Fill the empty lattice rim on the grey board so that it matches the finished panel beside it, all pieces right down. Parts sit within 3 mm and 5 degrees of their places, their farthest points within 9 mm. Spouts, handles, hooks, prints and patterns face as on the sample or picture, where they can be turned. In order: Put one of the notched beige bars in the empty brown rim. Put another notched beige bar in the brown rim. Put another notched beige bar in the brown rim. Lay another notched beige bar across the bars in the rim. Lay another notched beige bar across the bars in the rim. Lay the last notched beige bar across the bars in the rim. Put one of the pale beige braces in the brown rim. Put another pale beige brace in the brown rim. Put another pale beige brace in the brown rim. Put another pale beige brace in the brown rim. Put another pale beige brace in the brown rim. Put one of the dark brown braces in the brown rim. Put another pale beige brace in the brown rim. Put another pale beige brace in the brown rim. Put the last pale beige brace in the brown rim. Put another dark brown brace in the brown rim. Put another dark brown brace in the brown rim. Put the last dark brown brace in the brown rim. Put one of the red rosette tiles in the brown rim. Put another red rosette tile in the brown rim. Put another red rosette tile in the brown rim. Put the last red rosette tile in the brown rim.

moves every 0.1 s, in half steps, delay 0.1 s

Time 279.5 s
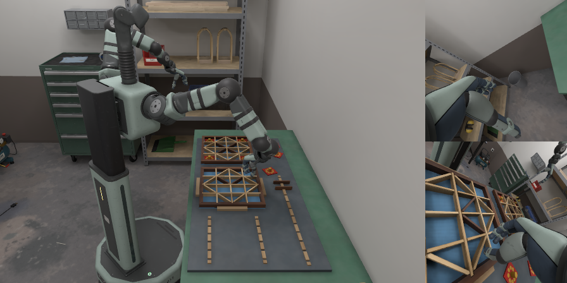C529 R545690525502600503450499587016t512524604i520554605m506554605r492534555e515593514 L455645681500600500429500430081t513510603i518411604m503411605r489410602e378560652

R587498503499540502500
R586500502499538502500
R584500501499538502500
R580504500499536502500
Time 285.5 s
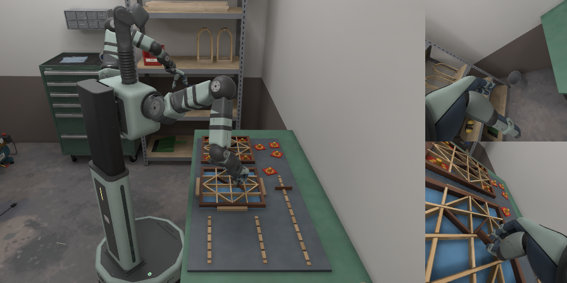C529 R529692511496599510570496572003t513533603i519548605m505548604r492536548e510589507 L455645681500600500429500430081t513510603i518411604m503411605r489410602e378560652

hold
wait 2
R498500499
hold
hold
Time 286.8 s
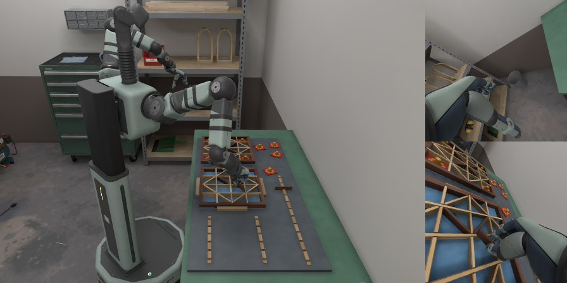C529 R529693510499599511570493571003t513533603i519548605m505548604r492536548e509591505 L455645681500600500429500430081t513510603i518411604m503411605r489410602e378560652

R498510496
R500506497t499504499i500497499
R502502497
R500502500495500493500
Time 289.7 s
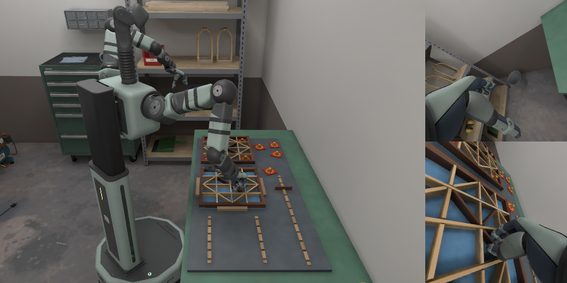C529 R529700510506600496569499572003t513532604i519548605m505548605r492536547e511592506 L455645681500600500429500430081t513510603i518411604m503411605r489410602e378560652

R496496499t500499500i500501500m500501500
R497488500t500496500i499504500m500504500
R497476500t500497500
R500466500t500497500i500503500r500500501
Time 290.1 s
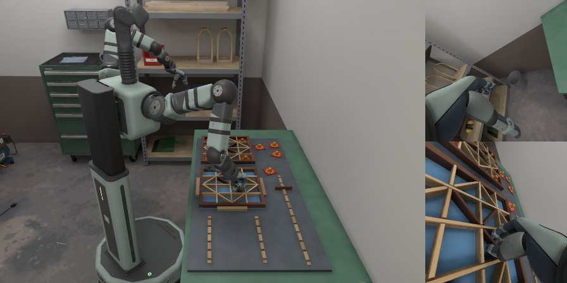C529 R529699510506600496569499572008t512530603i519551605m505551605r492536547e511591508 L455645681500600500429500430081t513510603i518411604m503411605r489410602e378560652

R506462502500498500500t500497501r500499504
R527462504502488501500t500497501i501501500m500501500r500498505
R552466506502476501500t500497501r500498505
R569478507500468503500r500499504
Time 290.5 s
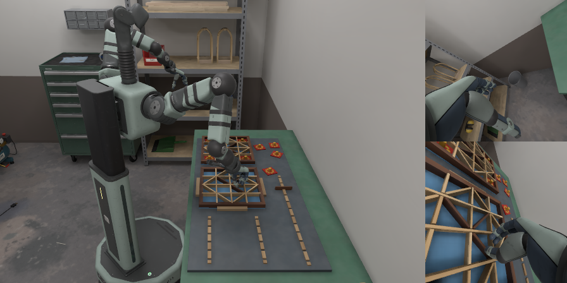C529 R532692510506600496567499575013t512527604i519553605m505553605r492534551e510586511 L454645681500600500429500430081t513510603i518411604m503411605r489410602e378560652

R576490507500466503500r500500503
R578498508503464502500
R578500508503464502500
R576500507500464503500r500500501
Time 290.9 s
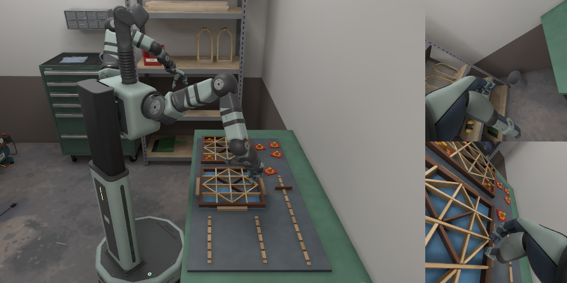C529 R548690512504600498546499589015t512525604i519554605m505554605r492534555e512589512 L455645681500600500429500430081t513510603i518411604m503411605r489410602e378560652

R578498508500464503500
R577498510502464501500
R575500509502466501500
R560502502500474500500
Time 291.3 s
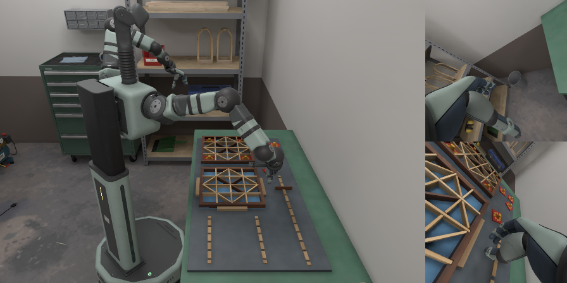C529 R567690515501600500517499599015t512525605i519554605m505554605r492534556e515607503 L455645681500600500429500430081t513510603i518411604m503411605r489410602e378560652

R544504499500482500500e499564476
R536504500500484500500e499550489
R529504502500486500500e504544501
R522510502500490497500e508538509
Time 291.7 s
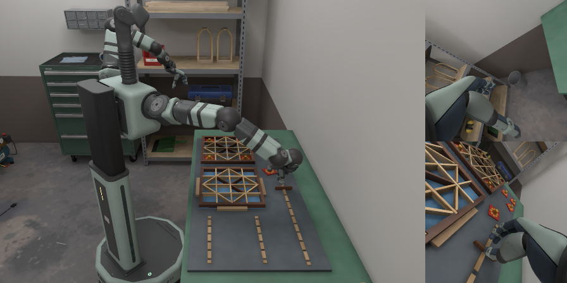C529 R576692515500600501504499600015t512525605i519554605m505554605r492534556e515617500 L455645681500600500429500430081t513510603i518411604m503411605r489410602e378560653

R512512502501494498500
R504508501
hold
hold
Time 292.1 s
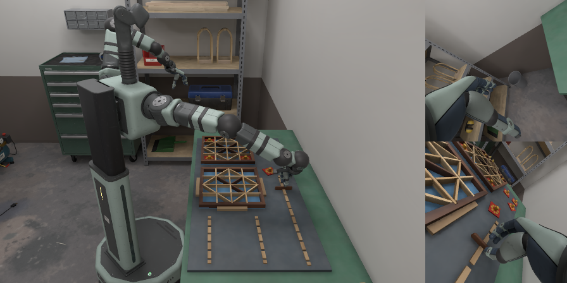C529 R579695515500600501499499600015t512525605i519554605m505554605r492534556e516623501 L455645681500600500429500430081t513510603i518411604m503411605r489410602e378560653

R496498502
hold
hold
hold
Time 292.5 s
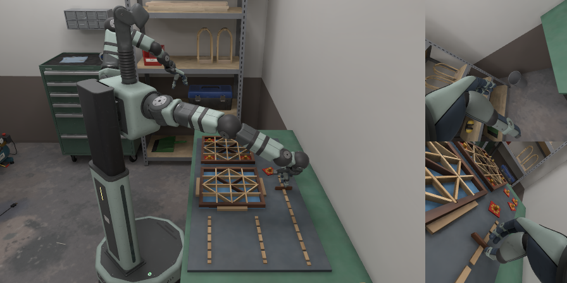C529 R579695515500600501499499600015t512525605i519554605m505554605r492534556e516623501 L455645681500600500429500430081t513510603i518411604m503411605r489410602e378560653

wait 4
R496496502
hold
hold
R494496501
hold
hold
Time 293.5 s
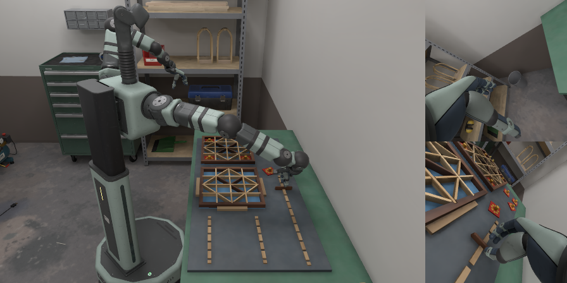C529 R579695516500600501499499600015t512525605i519554605m505554605r492534556e516623501 L455645681500600500429500430081t513510603i518411604m503411605r489410602e378560653

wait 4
R495506503
R493514505498500499500
R495518503
R497518500t500501500m500499500
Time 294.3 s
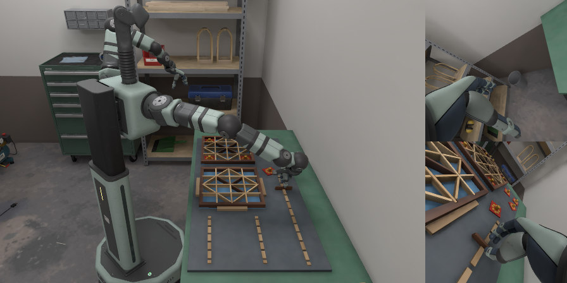C529 R579697516500600501499499600015t512525605i519554605m505554605r492534556e516624501 L455645681500600500429500430081t513510603i518411604m503411605r489410602e378560653

R497514498t501502499i500501500
R496508499t501507498i500498499m500498499r500500498
Rt500501500i500498500m500499500r500501500
Rt500501500i500500501r500501500
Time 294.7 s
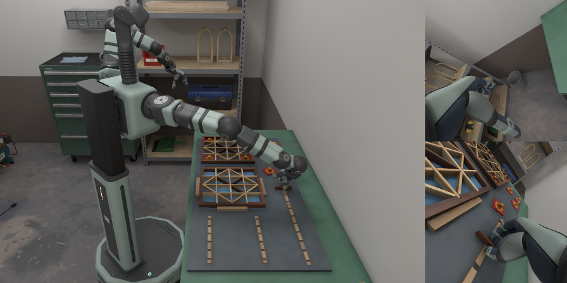C529 R579700516500600501498499600012t513528604i519553605m505553605r492534555e516625502 L455645681500600500429500430081t513510603i518411604m503411605r489410602e378560653

Rt500503499i500499500m500498499r500500498
Rt500500501i500499500m500498500r500499500
Rt500502501i500496500m500496501
Rm500497501
Rt500504500i500496500m500496500
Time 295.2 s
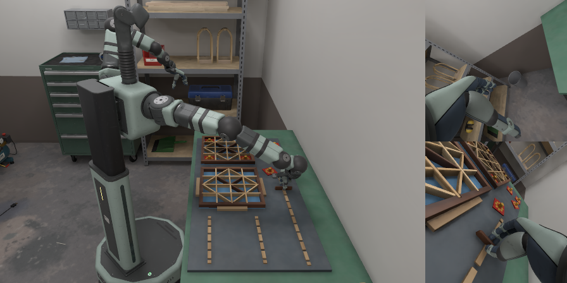C529 R579700516500600501499499600007t513530604i520550605m505549605r492533555e516625502 L455645681500600500429500430081t513510603i518411604m503411605r489410602e378560653

Rt500505500i500495500m500495500
Rt500503500m500495500
Rt500503499i500499500m500499499
Rt500507497i499498499m499498498r500501499
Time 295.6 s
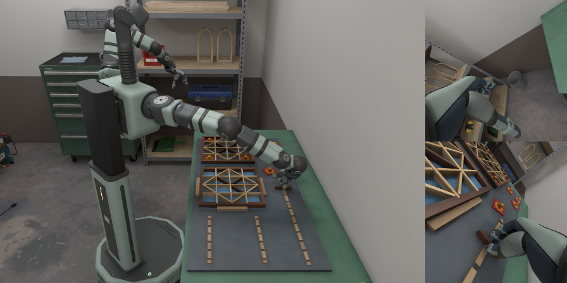C529 R579700516500600501498499600003t513531605i520547606m506546606r492533555e516625502 L455645681500600500429500430081t513510603i518411604m503411605r489410602e378560653

Rt501509497r500500497
Rt501509497i499496498m500496498
R496492502m500495498r500500498
R496484502r500500498
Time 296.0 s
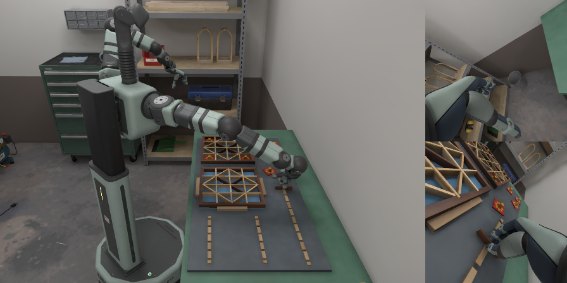C529 R579700516500600501499499600002t513532604i519548605m505547605r492533552e516625502 L455645681500600500429500430081t513510603i518411604m503411605r489410602e378560653

R496476502t500508498i500496499r500500498
R494470501
R483466502500494500500r500501498
R462462503500486503500
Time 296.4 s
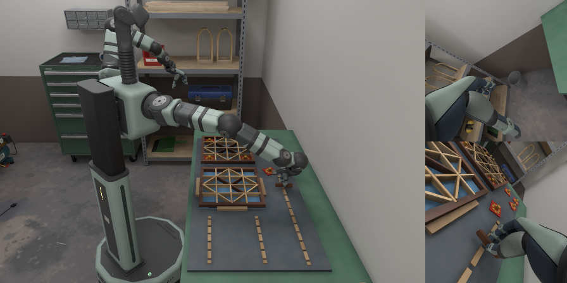C529 R579695516501600501498499600002t513532605i520547605m505546605r492534550e516623501 L455645681500600500429500430081t513510603i518411604m503411605r489410602e378560653

R440462501500480503500
R418474496499474504500
R401488493501468506500r500501499
R391494489499464507500
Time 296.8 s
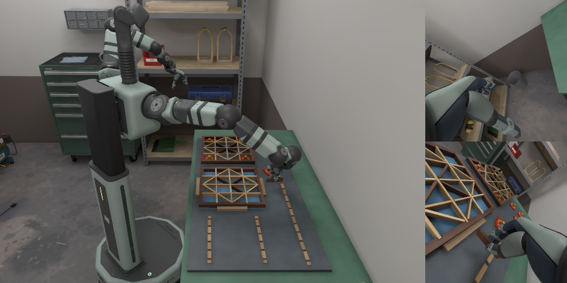C529 R563689515498600500479500598002t513532605i520547605m505546605r492535549e515610501 L455645681500600500429500430081t513510603i518411604m503411605r489410602e378560653

R389496491499462507500
R388498490501462506500e505444548
R388498490501462506500e504446552
R386498489498462506500e508456563
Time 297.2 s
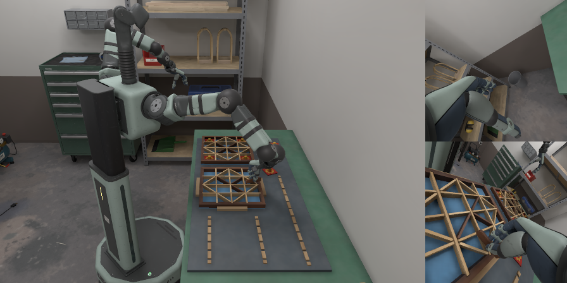C529 R543689513495600499457499590002t513532605i520547605m505546605r492535548e516601508 L455645681500600500429500430081t513510603i518411604m503411605r489410602e378560653

R391500489498462506500e514472572
R401502490499466504500e512482568
R414506493499470504500e512494558
R438512494499478504500e512508543
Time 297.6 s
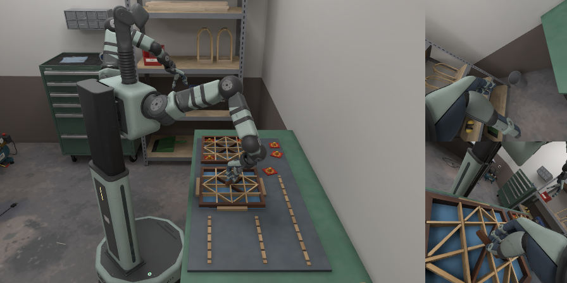C529 R521689511493600497435498576002t513532605i520547605m505546605r492535548e518594522 L455645681500600500429500430081t513510603i518411604m503411605r489410602e378560652

R461512494500486503500
R480510497
R491508498
hold
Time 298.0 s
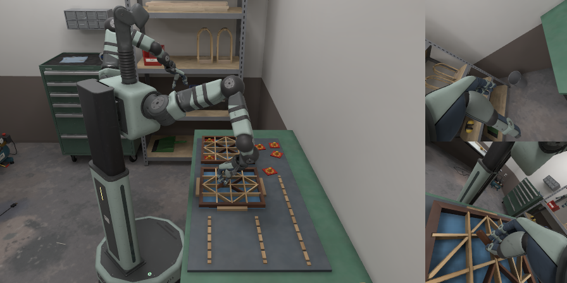C529 R514692510491600496429496570002t513532605i520547605m505546605r492535548e520596528 L455645681500600500429500430081t513510603i518411604m503411605r489410602e378560652

hold
hold
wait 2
R498500499
hold
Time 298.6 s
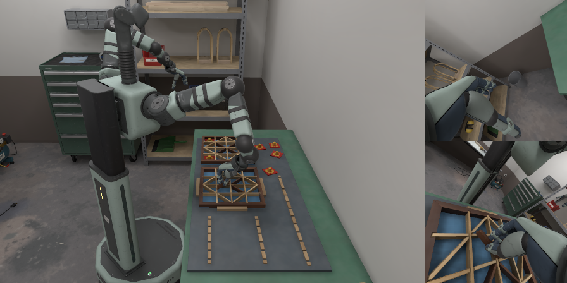C529 R514692510491600496429496570002t513532605i520547605m505546605r492535548e520596528 L455645681500600500429500430081t513510603i518411604m503411605r489410602e378560652

hold
hold
Rt501508497m500496498
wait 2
R497502500498494499500
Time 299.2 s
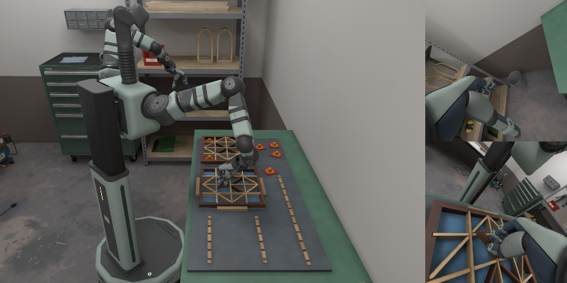C529 R514692510491600496429496570002t513532605i520547605m506547605r492535548e520596528 L455645681500600500429500430081t513510603i518411604m503411605r489410602e378560652

R497508500500488497500
R497510500
R499510502
R502508501
